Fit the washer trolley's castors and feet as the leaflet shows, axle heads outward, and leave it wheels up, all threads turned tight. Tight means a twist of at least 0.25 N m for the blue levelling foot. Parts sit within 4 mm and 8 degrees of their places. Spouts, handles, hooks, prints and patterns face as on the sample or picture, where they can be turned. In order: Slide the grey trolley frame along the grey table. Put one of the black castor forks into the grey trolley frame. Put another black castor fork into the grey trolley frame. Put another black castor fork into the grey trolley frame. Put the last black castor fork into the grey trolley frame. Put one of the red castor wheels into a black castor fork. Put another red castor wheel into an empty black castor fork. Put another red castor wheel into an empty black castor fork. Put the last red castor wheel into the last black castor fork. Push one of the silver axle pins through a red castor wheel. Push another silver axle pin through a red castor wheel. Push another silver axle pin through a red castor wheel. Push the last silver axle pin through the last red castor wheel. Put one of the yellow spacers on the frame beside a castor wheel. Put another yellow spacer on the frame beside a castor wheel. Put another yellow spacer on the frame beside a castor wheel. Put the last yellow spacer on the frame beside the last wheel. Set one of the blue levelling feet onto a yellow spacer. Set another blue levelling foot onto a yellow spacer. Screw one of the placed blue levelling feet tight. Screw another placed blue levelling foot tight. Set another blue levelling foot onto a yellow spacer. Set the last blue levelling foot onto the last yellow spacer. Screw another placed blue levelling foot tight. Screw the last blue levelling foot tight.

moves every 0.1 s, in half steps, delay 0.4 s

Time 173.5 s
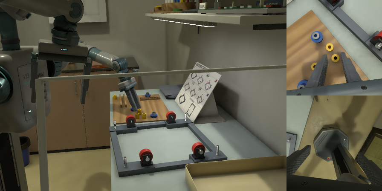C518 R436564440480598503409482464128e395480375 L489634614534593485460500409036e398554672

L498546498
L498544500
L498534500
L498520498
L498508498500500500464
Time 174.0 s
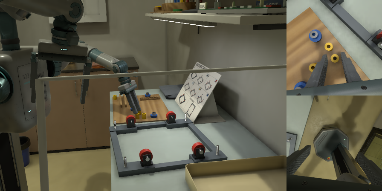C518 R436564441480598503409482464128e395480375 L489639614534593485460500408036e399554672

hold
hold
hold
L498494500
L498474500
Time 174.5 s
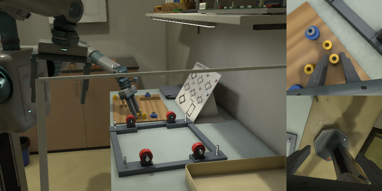C518 R436564441480598503409482464128e395480375 L489645614534593485460500408022e402555672

L498448498
L505410490500502500500
L512388477500504500500
L538396443500508500500
L561422409500512500500
L584458381500516500500
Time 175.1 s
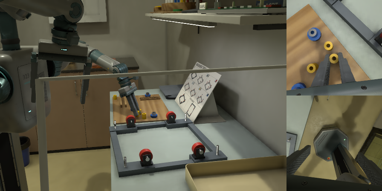C518 R436564441480598503409482464128e395480375 L489640614534593485460500408021e400555672

L591480370500516500500e665526455
L593494366500516498500e666522439
L591496366500516498500e662516427
L591496366500518498500e650516422
L591498366500518498500e645512409
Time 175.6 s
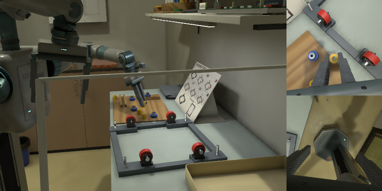C518 R436564441480598503409482464128e395480375 L501623598532593482453500412021e414557670

L593498366500518498500e636512402
L593498366500516498500
L593496366498516498500
L593496366498516498500
L593496368498518498500
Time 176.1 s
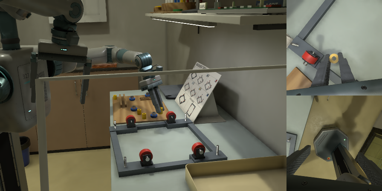C518 R436564441480598503409482464128e395480375 L521623569530593479442500418021e449560655

L593496368500518498500
L593496368500516498500
L593496368500516498500
L593498368498516498500
L591498370498516496500
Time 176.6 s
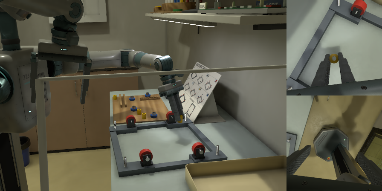C518 R436564440480598503409482464128e395480375 L543623541526593475432499427021e475563630

L588502378498516496500
L579506391500514496500
L556520423500510498500
L532532457
L513528487
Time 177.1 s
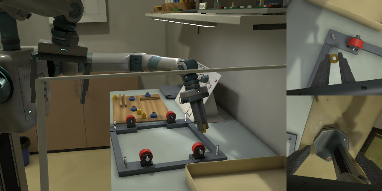C518 R436564440480598503409482464128e395480375 L561623515523593472424499435021e491564599

L504516500498500498500
hold
hold
hold
hold
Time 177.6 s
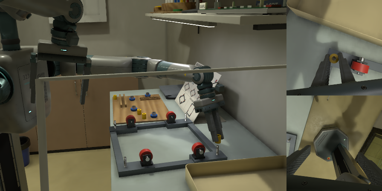C518 R436564440480598504409483463128e395480375 L573628498522593470420500440021e496566577

hold
L498498504
hold
hold
hold
L496508504
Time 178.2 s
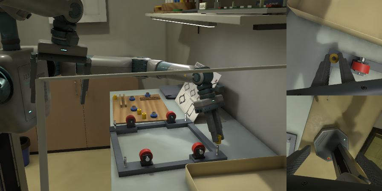C518 R436564440480598504409483464128e395480375 L573628499522593470420500440021e496566577

L496516504
L496522504
L498520502
L498522502
L498528502
L498542502
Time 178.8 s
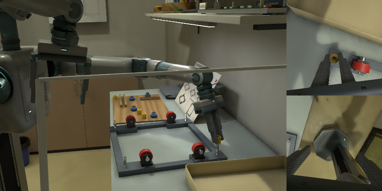C518 R436564440480598504409483463128e395480375 L573629499522593470420500440021e496567578

L498558502
L498572502
L498582502
L498580502
L496524502
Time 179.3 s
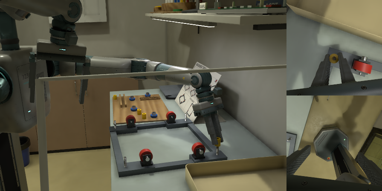C518 R435564440480598504409483463128e395480375 L573631499524592469420500440021e495569578

hold
hold
hold
L498498502500500500515
hold
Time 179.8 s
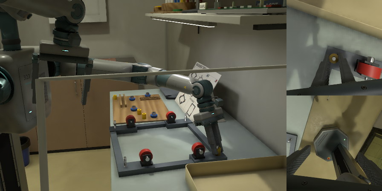C518 R437565440480598504409482464128e395480375 L573642499522593470420500441021e495574577

L498498502
hold
L498494502
L498476502
L498450502
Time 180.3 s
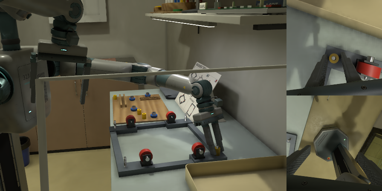C518 R436564440480598504409483463128e395480375 L573642499522593470420500441036e495574577

L493414509
L482390524500498500500e503438534
L460398561500494500500
L439426597500488500500
L422462623500486502500
L415484635500484502500
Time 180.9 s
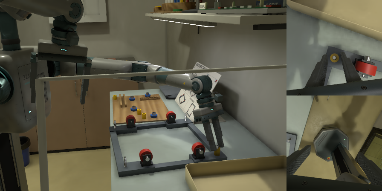C518 R436564440480598504409482463128e395480375 L573637499522593470420500440036e495570578

L411496638500484502500
L411500638500484502500
L409500638500484502500
L409500636500484502500
L409500638500484502500
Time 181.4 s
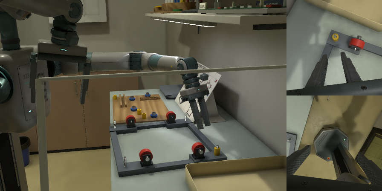C518 R436564440480598504409483463128e395480375 L560620519525593472425500434036e490562603

L411502638500484502500
L411500638500484502500e391490612
L411500636500484502500e384486606
L411500636502482502500
L411500636502482502500
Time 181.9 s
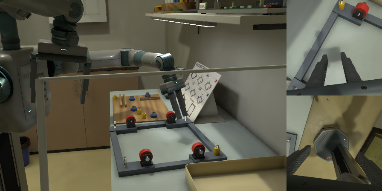C518 R436564440480598504409482464128e395480375 L541620548529592475433500425036e472562634

L411500636502484502500
L411500636500484502500
L411500636500484502500
L413506630500484500500
L425532611500486500500
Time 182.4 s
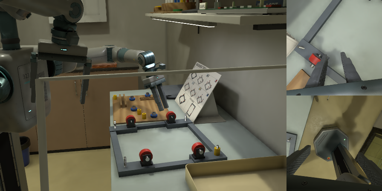C518 R436564440480598504409482464128e395480375 L522621578531593479444500417036e446560657

L441558589502490500500
L463568555502494502500
L481560526
L493538507500498500500
hold
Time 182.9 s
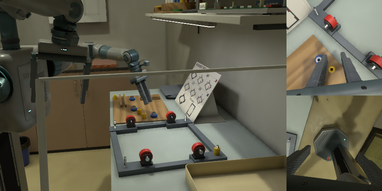C518 R436564441480598504409482464128e395480375 L503622606534592482454500411036e413556670

hold
hold
hold
hold
hold
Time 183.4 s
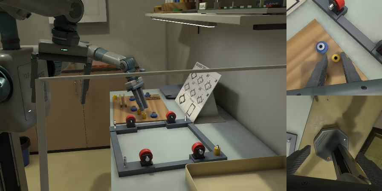C518 R436564441480598503409482464128e396480375 L499634614534593484457500410036e407555671

L498496496
L499496494
hold
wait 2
L500498498500488500500
L500498500500474500500
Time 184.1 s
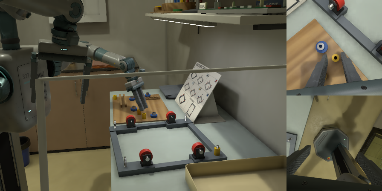C518 R436564441480598503409482464128e395480375 L499634613534593484457500410036e407555671

L500498500500452500500
L500498500500436500500
L498496500500422500500
L498496502502416500500
L498500502502416500500
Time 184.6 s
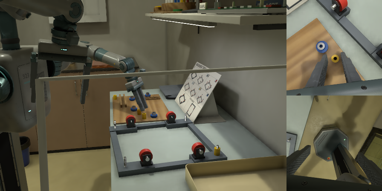C518 R436564441480598503409482464128e395480375 L499634613535593486462500407036e408555671

L498506502500422500500
L498526500500444500500
L496546500500470500500
L496558500
L496552500
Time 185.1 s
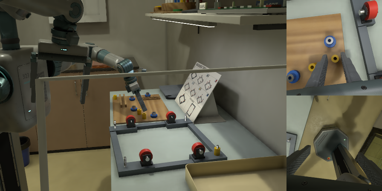C518 R436564440480598503409482464128e395480375 L499634614536593508522500402036e416558669

L498532498
L498514498500500498464
hold
hold
L498496500500500500500
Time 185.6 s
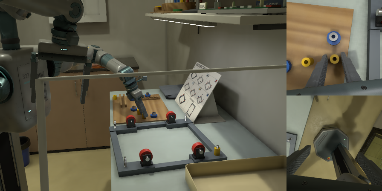C518 R436564441480598503409482464128e395480375 L499644614534593515540500408036e423562667

L498494500
L498476500
L498452498
L499414494
L500392482
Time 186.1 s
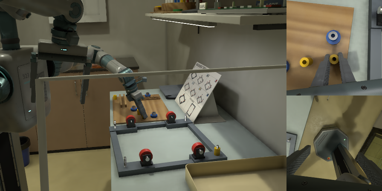C518 R436564440480598503409482464128e395480375 L499645614534593515540500408022e423562667

L501394444496502500500e535484489
Re504500500 L503418400492504501500e571490475
L507452364490508501500e604498458
L506478348488508501500
L503494342488510499500
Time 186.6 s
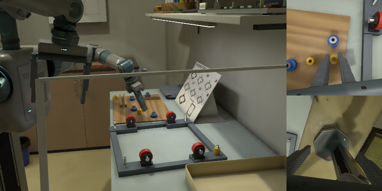C518 R436564441480598503409482464128e395480375 L499631612535593515540499408022e422560667

L497498339488512499500
L493498339490514499500e625516411
L491498338492516499500e624516401
L487498340492516499500e619512389
L483498340494520499500e611516384
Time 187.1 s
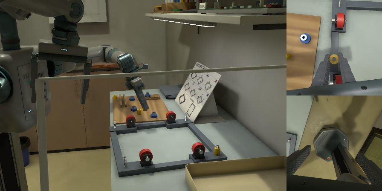C518 R436564440480598503409482464128e395480375 L501623583535594505535492407022e442560659

L477498341496522498500e606516373
L473498343500526498500e602512361
L466498346502528498500e592506352
L462498348506530499500e584504339
L456498349506532497500e572500338
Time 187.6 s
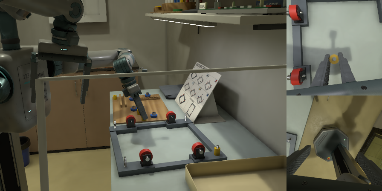C518 R436564440480598503409482463128e395480375 L499623548536593496523487404022e469563637

L452498349508534497500
L450498351509536495500
L447498354511536495500
L449502365511534495500e521496341
L453506381508532497500e509496364
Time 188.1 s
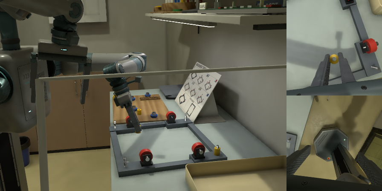C518 R436564440480598503409482464128e395480375 L492623514536593492502491400022e489565604

L466520418506522499500e501504406
L478530454502514498500
L491528485
hold
hold
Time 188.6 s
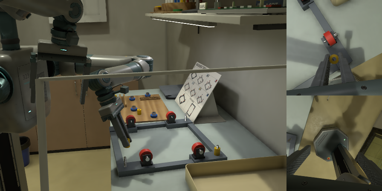C518 R436564440480598504409483463128e395480375 L482624484536593490476499403022e497564568

hold
hold
hold
hold
L497498506
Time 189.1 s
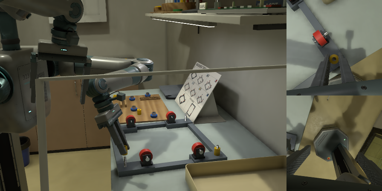C518 R436564440480598504409482463128e395480375 L480628480536593489472500404022e496566561

hold
hold
hold
hold
L500508502
L500518500
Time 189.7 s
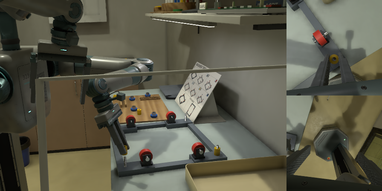C518 R436564440480598504409483463128e395480375 L480628480536593489472500404022e496566562

L500524500
L500522500500500500500
L500522502
L498524504
L498532504
L500538502
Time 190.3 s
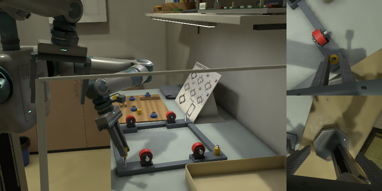C518 R436564440480598504409483463128e395480375 L480630480536593490472500404022e496568562

L500540502
L498536502
L498524502
hold
hold
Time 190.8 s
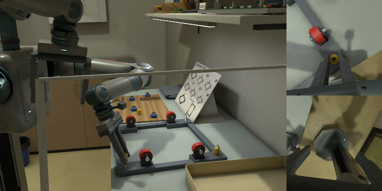C518 R436564440480598504409483463128e395480375 L481636480536593490472500404022e496573562

hold
L498502502500500500514
hold
hold
hold
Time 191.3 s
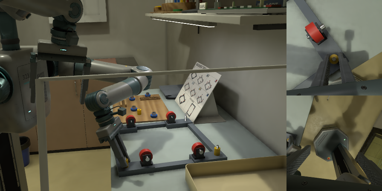C518 R436564440480598504409483463128e395480375 L481642480536593490472500404022e495576562

L498494502
L498476502
L500452504
L503420510e509442509
L508398523e510422521
L521400558
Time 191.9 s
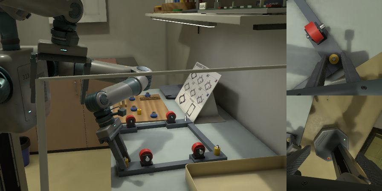C518 R436564440480598504409483463128e395480375 L481642480536593490472500404036e495576562

L533422594
L542456627
L547480641
L546494647e461494677
L544498647e447494678
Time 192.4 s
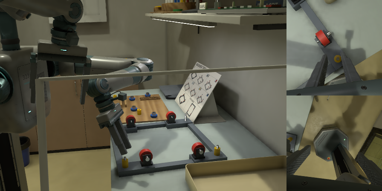C518 R436564440480598504409483463128e395480375 L482626484536593489472500404036e497564566

L542498647e433492676
L538500648e420494671
Re506502501 L534500650e406496664
L528500651e393496655
L524496651
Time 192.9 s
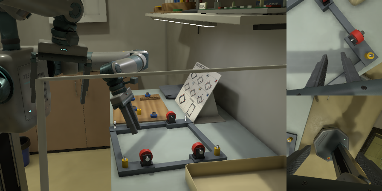C518 R436564440480598504409483463128e395480375 L492621513536593489472500404036e491560601

L518500652
L510498652
L506498653502500500500
L500498653
L494498652
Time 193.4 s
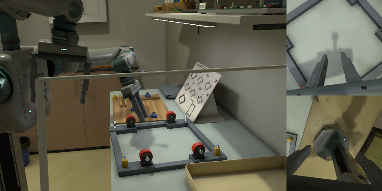C518 R436564440480598504409483464128e395480375 L499621546536593489472500404036e469559637

L488498652500500500500
L484498651
L480498651
L476498650
Re502500500 L472500648e367490526
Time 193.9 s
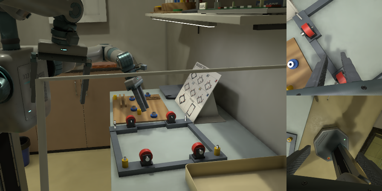C518 R436564440480598504409482464128e395480375 L500621576536593490472500404036e437558661

L470508644e380494517
L475532620e409498509
L479558592e441498504
L487568555502502500500
L494558526
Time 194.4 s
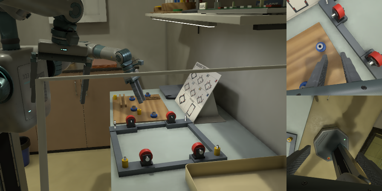C518 R436564441480598504409482464128e395480375 L496621612535593489472499404036e405555671

L495534508
L496514500
hold
hold
hold
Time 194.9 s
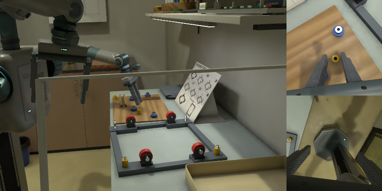C518 R436564441480598503409482464128e396480375 L492632631535593489471500404036e391555672

hold
hold
L498496496
L499496494
hold
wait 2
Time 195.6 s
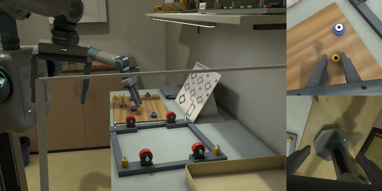C518 R436564441480598503409482464128e396480375 L492634631535593489471500404036e392555672

L498512498
L498526498
L498542498
L496546500
L496544498
L498534498
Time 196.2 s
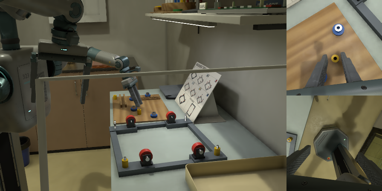C518 R436564441480598503409482464128e396480375 L492634631536593489471500404036e392555672

L498520498
L498508500500500498464
hold
hold
hold
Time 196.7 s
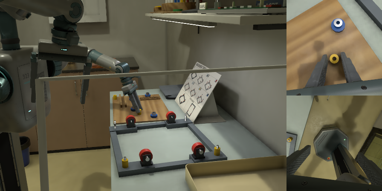C518 R436564441480598503409482464128e396480375 L492643630535593489471500404036e395555672

L498494498
L498478498
L498454498
L502422496500502500500
L511400491500504500500e496504502
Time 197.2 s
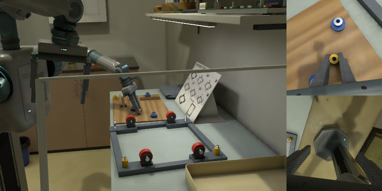C518 R436564441480598503409482464128e396480375 L492645630536593489471500404022e395555672

L539398474500510500500
L571412454500518500500
L601444435500524500500
L616472425500528500500
L622490419500530500500
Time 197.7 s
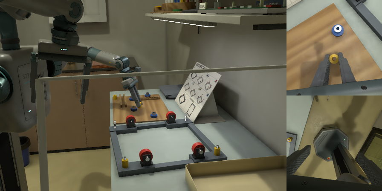C518 R436564441480598503409482464128e396480375 L493632630536593489470500405022e393554672

L622496419500530500500
L622496419500530498500
L620498421500528498500e636508443
L622498419500530498500e631504434
L622498421500528498500
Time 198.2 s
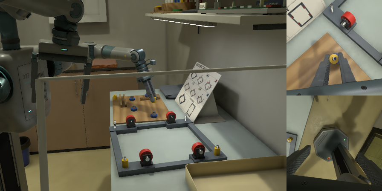C518 R436564441480598503409482464128e396480375 L513623618533593482454499411022e416556669

L613500426502526498500
L596508437502522496500
L564520458500516496500
L534530477
L511524493500504498500
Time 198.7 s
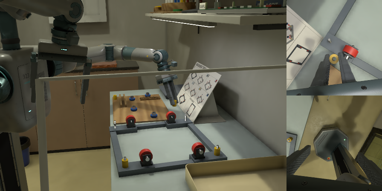C518 R436564441480598503409482464128e395480375 L540623601527593475435499424022e446558656

hold
hold
hold
hold
hold
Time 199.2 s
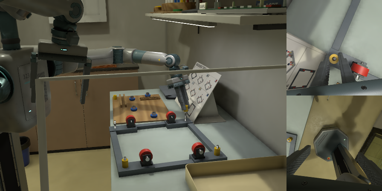C518 R436564441480598503409482464128e395480375 L554628592526593472427500432022e460561646

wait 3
L498508500
L498516502
L498522502
L498520500
L498522498
L496528498
